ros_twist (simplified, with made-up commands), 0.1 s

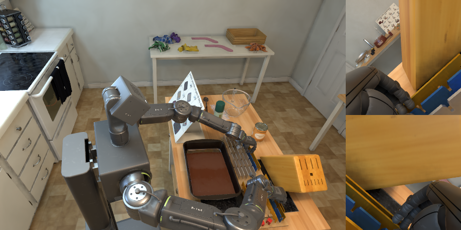R 679 -256 973, 20 -4 -98, 95 -23 21, 5, tips 12 31 104, 20 49 105, 5 48 105, -8 34 56, -18 33 50. L 743 33 960, 16 -4 -99, -96 22 -17, 5, tips 13 -31 104, 20 -48 106, 5 -48 105, -8 -34 56, -18 -33 50. Base. Camera 41 -575 1894, 27 72 -64, 94 -33 3

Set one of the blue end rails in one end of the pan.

right_twist: {linear: {x: 0.000, y: 0.000, z: 0.000}, angular: {x: 0.00, y: 0.00, z: 0.00}}
right_gripper: {position: 0.005}
right_thumb: {thumb_x: 0.000, thumb_y: 0.000, thumb_z: 0.000}
right_index: {index_x: 0.000, index_y: 0.000, index_z: 0.000}
right_middle: {middle_x: 0.000, middle_y: 0.000, middle_z: 0.000}
right_ring: {ring_x: 0.000, ring_y: 0.000, ring_z: 0.000}
right_little: {little_x: 0.000, little_y: 0.000, little_z: 0.000}
left_twist: {linear: {x: -0.001, y: -0.001, z: -0.007}, angular: {x: 0.00, y: 0.00, z: 0.00}}
left_gripper: {position: 0.005}
left_thumb: {thumb_x: 0.000, thumb_y: 0.000, thumb_z: 0.000}
left_index: {index_x: 0.000, index_y: 0.000, index_z: 0.000}
left_middle: {middle_x: 0.000, middle_y: 0.000, middle_z: 0.000}
left_ring: {ring_x: 0.000, ring_y: 0.000, ring_z: 0.000}
left_little: {little_x: 0.000, little_y: 0.000, little_z: 0.000}
cmd_vel: {linear: {x: 0.000, y: 0.000}, angular: {z: 0.00}}
